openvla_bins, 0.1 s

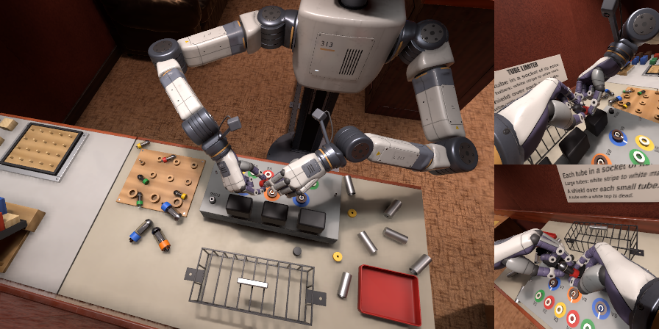R 41 50 699, 76 24 61, -4 95 -32, 7, tips 15 32 124, 15 63 125, 7 45 63, -10 42 56, -22 42 51. L 64 46 682, -60 36 71, 62 -36 70, 7, tips 15 -31 124, 16 -62 125, 7 -43 73, -10 -40 64, -21 -39 58. Base. Camera 854, -4 -47 -88

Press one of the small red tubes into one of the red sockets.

128 128 128 128 128 128 0 128 124 130 128 132 129 128 128 128 128 129 127 128 128 128 128 128 128 128 128 128 0 128 128 128 128 128 128 128 128 127 128 128 127 128 128 128 128 128 128
